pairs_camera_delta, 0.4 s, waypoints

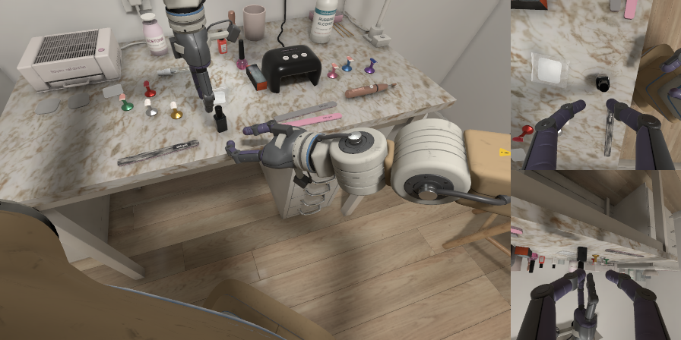R -29 -63 468, -69 -22 69, -64 62 -44, 30, tips 0 -24 146, 0 22 147. L -109 -153 514, 1 58 81, 41 74 -53, 30, tips 0 24 146, 0 -23 147. Camera 411, 0 -58 -81

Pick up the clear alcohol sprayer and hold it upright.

R: position x=+0 y=+0 z=+0 grip=+1 thumb thumb_x=+0 thumb_y=+0 thumb_z=+0 index index_x=+0 index_y=+0 index_z=+0 | L: position x=-32 y=-40 z=+21 rotation rx=+0.9 ry=-17.9 rz=-31.3 grip=+6 thumb thumb_x=+0 thumb_y=+3 thumb_z=+0 index index_x=+0 index_y=-3 index_z=+0
